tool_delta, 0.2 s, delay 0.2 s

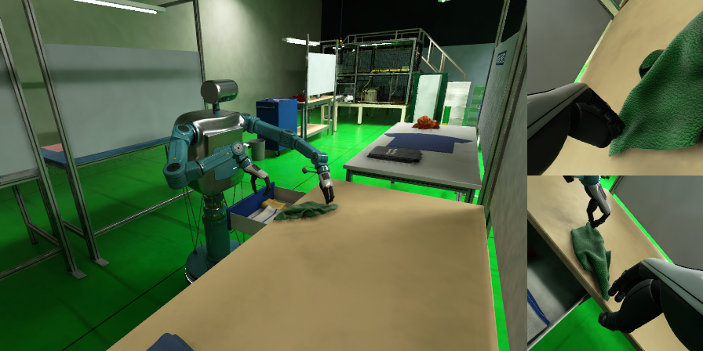R -29 517 1209, 0 100 0, 92 0 -39, 30, tips 15 24 124, 21 69 125, 4 69 125. L 293 599 1261, 11 99 -11, -15 13 98, 0, tips 13 -48 120, 18 -53 126, 3 -45 122. Base. Camera 1435, -1 34 94, 100 3 0

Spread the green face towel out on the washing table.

R500500500500500500499t500500500i500500500m500501500 L499501501494502480540t501529502i505478502m500472504 B500500500
